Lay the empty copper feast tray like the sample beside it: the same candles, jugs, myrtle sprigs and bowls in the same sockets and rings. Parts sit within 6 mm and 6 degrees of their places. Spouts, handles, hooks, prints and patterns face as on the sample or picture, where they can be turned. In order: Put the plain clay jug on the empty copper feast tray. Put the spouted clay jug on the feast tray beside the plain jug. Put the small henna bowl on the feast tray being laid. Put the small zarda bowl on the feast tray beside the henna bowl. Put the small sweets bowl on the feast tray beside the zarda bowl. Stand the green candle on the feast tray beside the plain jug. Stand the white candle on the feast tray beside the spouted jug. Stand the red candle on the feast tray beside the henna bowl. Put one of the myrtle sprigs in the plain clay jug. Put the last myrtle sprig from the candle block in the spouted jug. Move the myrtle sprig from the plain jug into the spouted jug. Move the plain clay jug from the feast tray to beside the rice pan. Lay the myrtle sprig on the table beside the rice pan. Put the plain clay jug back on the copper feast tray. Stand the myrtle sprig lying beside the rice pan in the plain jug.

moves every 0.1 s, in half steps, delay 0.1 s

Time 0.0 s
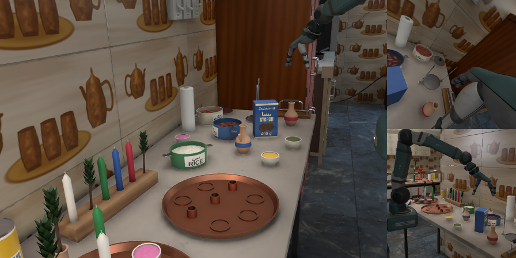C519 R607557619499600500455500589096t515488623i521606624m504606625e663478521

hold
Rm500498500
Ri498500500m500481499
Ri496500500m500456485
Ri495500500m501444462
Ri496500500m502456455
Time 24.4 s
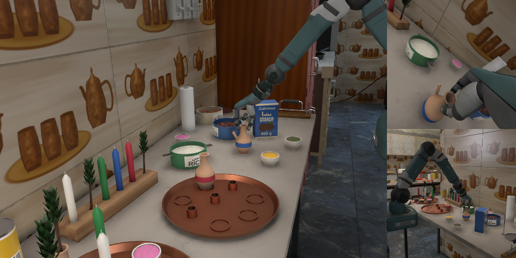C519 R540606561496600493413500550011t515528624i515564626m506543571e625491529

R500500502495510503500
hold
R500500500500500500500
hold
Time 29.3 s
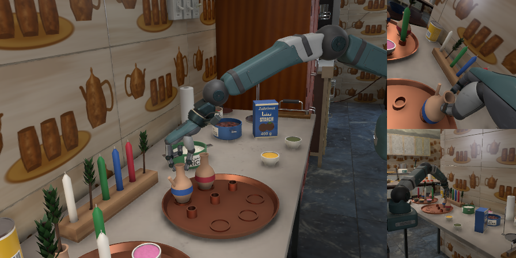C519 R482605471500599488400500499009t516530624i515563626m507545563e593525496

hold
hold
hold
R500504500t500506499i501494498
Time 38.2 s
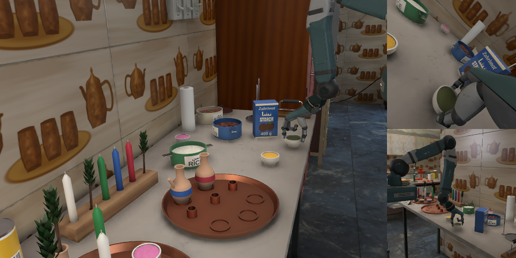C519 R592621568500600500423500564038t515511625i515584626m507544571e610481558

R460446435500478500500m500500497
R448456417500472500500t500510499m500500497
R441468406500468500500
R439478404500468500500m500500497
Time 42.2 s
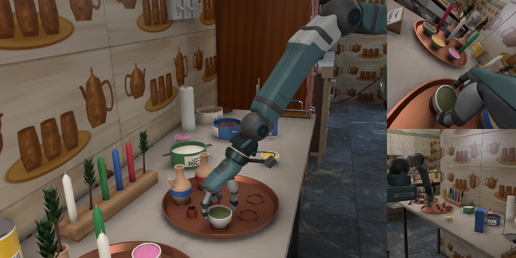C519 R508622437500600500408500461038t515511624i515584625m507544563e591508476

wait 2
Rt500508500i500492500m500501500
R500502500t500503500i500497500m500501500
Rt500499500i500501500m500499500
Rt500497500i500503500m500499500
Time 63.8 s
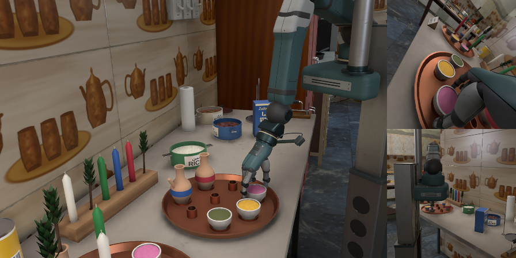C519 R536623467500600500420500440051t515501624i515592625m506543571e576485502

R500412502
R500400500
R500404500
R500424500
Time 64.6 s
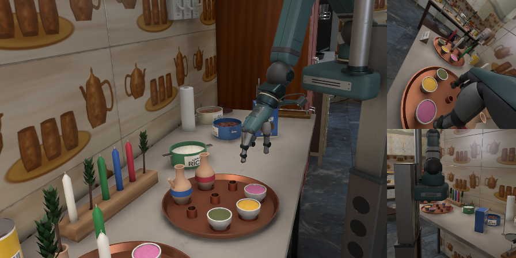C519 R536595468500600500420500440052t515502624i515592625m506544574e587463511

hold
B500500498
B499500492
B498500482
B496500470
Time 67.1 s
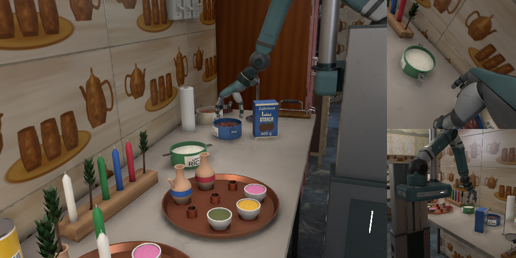C519 R528595569500600500405500531052t515502624i515592625m506544574e593463552

B497500476
B498500488
R500500498 B498500497
B493500502
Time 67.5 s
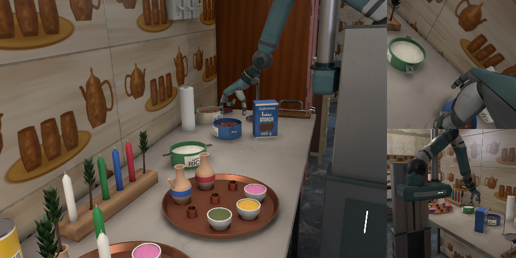C519 R532595577500600500407500538052t515502624i515592625m506544574e595463555

B486500503
B478500503
B470500501
B462500501
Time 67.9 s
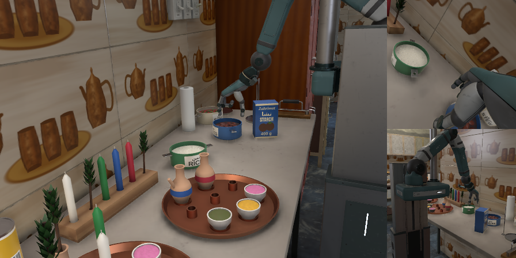C519 R527595569500600500407500536052t515502624i515592625m506544574e590463546

B455500502
B449500504
B444500505
B439500506
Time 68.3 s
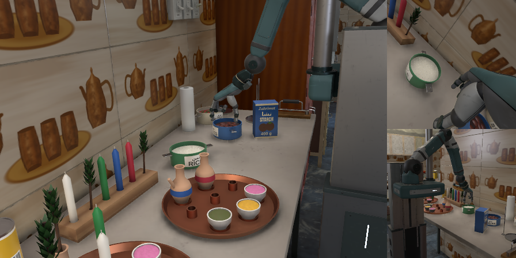C519 R520595553500600500406500535052t515502624i515592625m506544574e584463533

B434500507
B430500508
B428500510
B426500511
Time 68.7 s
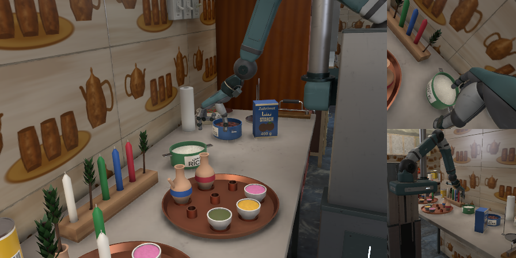C519 R507595526500600500406500533052t515502624i515592625m506544574e571463507

B425500511
B425500511
B426500512
B428500512
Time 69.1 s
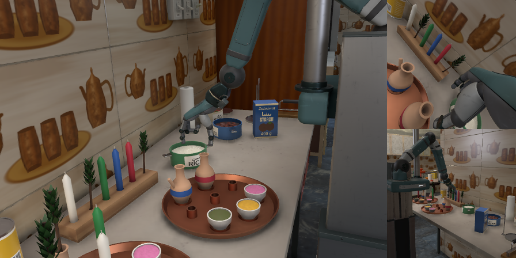C519 R493595494500600500405500530052t515502624i515592625m506544574e558463477

B430500511
B433500511
B437500510
B442500510
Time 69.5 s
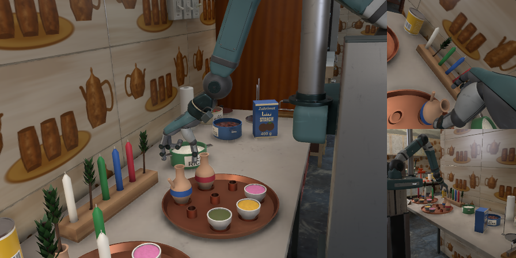C519 R481595463500600500404500527052t515502624i515592625m506544574e546463448

B448500509
B455500508
B462500506
B469500505
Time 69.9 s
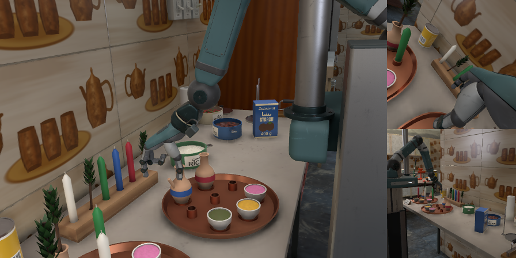C519 R471595437500600500403500525052t515502624i515592625m506544574e536463423

B476500504
B484500503
B492500502
hold
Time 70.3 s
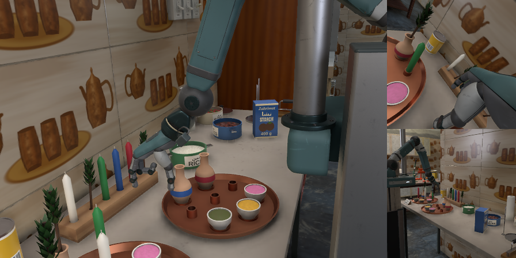C519 R468595427500600500403500524052t515502624i515592625m506544574e534463415

hold
hold
hold
hold
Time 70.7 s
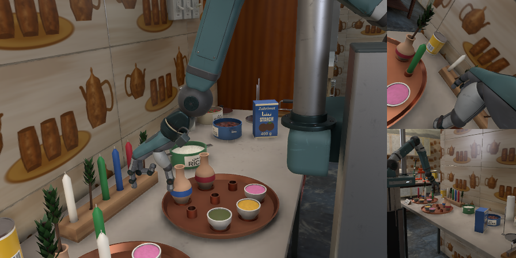C519 R468595427500600500403500524052t515502624i515592625m506544574e534463415

Rt500499500i501501500m500500502
Rt500496500i503505500m499502516
Rt500491500i506507500m499516537
Rt500489499i506512499m500548547
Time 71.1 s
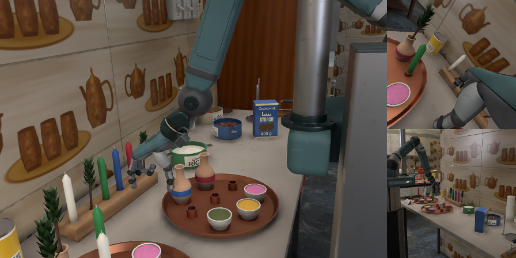C519 R468595427500600500403500524053t515500624i516594626m506543578e534463415

Rt500490499i506509499m501558535
Rm501543516
Rm501522501
Rm500510500
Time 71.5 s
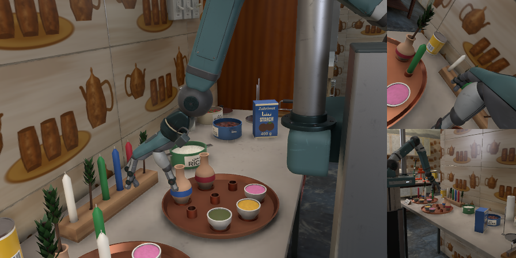C519 R468595427500600500403500524096t515489623i523605624m506596626e534463415

hold
Rm500504500
R500498502t500510502i500495501m500494500
R499494515500504500500t500517502i500488501m500488500
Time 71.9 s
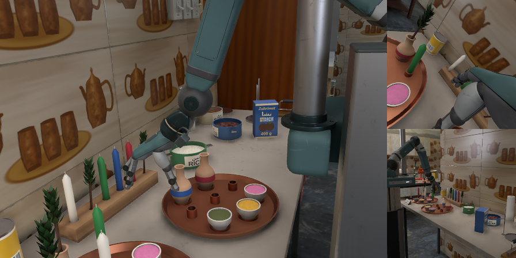C519 R468595427500600500403500524096t515488623i524605624m506606626e534463415

R496488529500506500500t500516501i500487501m500488500
R489478555500510500500t500511500i500489500m500489500
R483468575500514500500t500509500i500490500m500488500
R473460585500516500500t500512500i500490500m500488500
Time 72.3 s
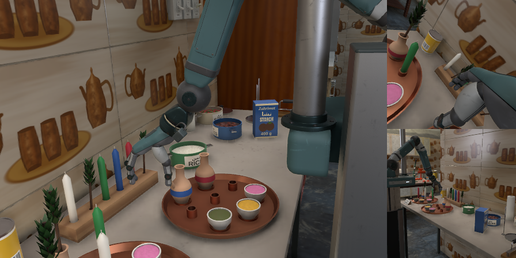C519 R467593433500600500404500528073t515505625i524592626m506593625e535462417

R461454588500514500500t500513500i500490500m500488500
R448452582500512500500t500510500i500489500m500488500
R438452574500508500500t500509500i500489500m500488500
R427454560t500500499i500498499m500498499
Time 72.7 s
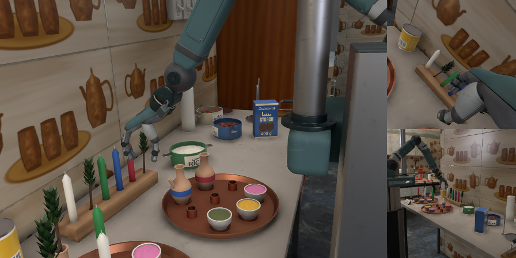C519 R459583450500600500407500537047t515517625i524580626m506579626e537462423

R418458548t501510498i500495499m500495499
R409470535t500501499m500498499
R405484524500498502500t501511498i499492499m500492499
R417508511500496502500t499499501i500498501m500499501
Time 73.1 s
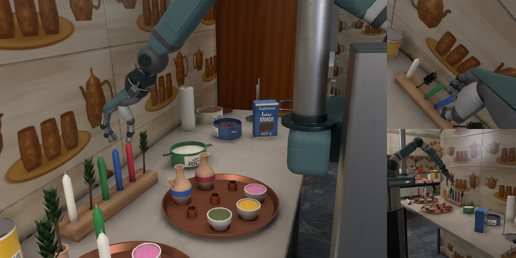C519 R442575461501600500408501539033t516524624i524573625m506572625e533468426

R435528503t500505500i500498500m500498500
R463538500500498502500t499496501i501502501m500502501
R485534499i500501500
R498522498i500501500
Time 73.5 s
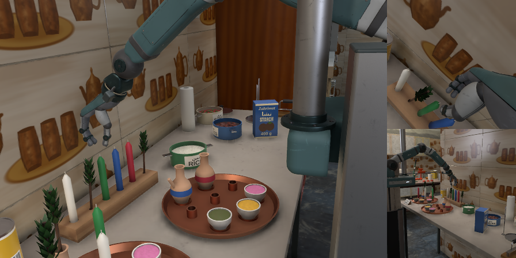C519 R428580462501600500407501537029t515526624i524570625m506570625e525481428

hold
hold
hold
R502510502
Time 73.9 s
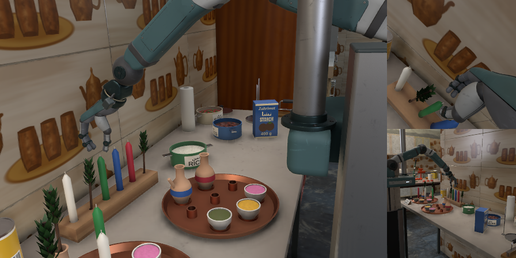C519 R428582462500600500407500537032t515524624i524570625m506570625e525481428

R502524502
R502536500
R500542500
R502546500
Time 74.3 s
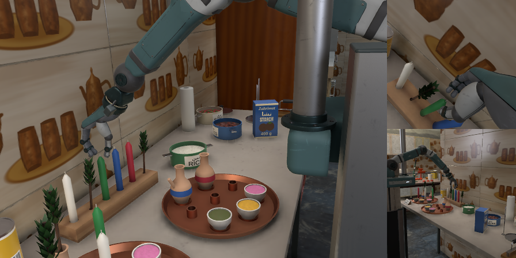C519 R428588462500600500407500537032t515524624i524570625m506570625e523484428

R502546502t500504500i500496500m500495500
R502540500
R502530500t500504500i500496500m500495500
R502516500t500504500i500496500m500495500
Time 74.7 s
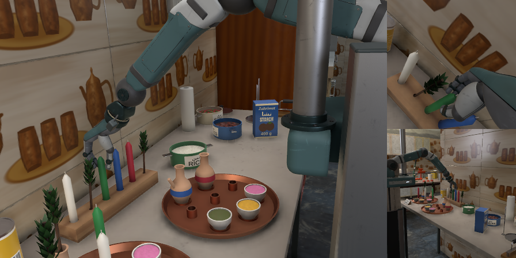C519 R428597462500600500407500537024t515527624i524567625m506566625e521490430

Ri500496500m500495500
R500500500t500503500i500496500m500495500
Rt500503500i500495500m500495500
Rt500503500i500496500m500495500
